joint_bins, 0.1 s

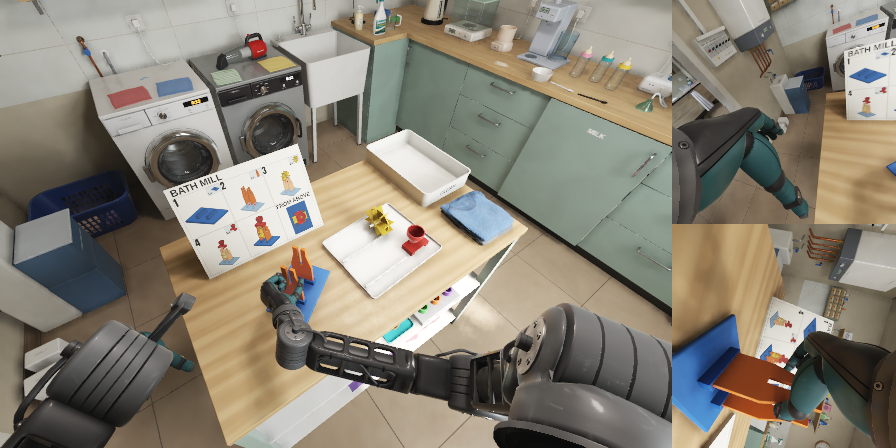R joints -4 13 -18 103 -55 -62 0, 523 -344 123, 20 -89 -41, 98 20 2, 30, tips 8 15 123, 14 76 125, 6 45 63, -10 43 56. L joints 80 19 -82 104 45 -92 96, 528 -46 328, 2 -15 -99, -98 -20 2, 96, tips 15 12 123, 21 -106 124, 4 -106 125, -13 -107 122. Torso joints 580. Base. Camera 202 -66 822, 35 -56 -76, -85 -53 0

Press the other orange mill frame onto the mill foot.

128 128 128 128 128 128 128 62 126 119 129 126 137 130 128 128 128 128 128 128 128 128 128 128 128 128 128 255 128 128 128 128 128 128 128 128 128 128 128 128 128 128 128 128
